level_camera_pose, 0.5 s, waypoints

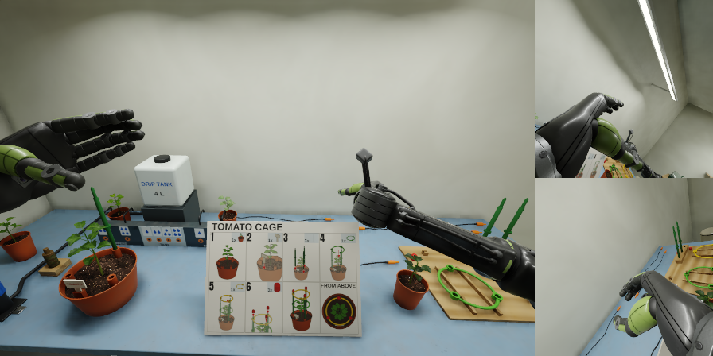R 240 299 558, -31 44 85, 94 0 34, 37, tips 13 21 124, 21 73 125, 4 73 126, -10 40 66, -21 39 60. L -189 72 243, 100 -7 -2, 1 34 -94, 96, tips 15 12 123, 21 -106 124, 4 -106 125, -13 -107 122, -28 -104 102. Base. Head -18 25. Camera 1452, 0 43 91, 100 0 0
R560575390469544585594500534037t500500500i500500500m500500500r500500500l500500500 L453518311600493498501534406096t500500500i500500500m500500500r500500500l500500500 B500500500 E500500

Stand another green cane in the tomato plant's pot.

Rt500499500r499500500l501500500 B454371501
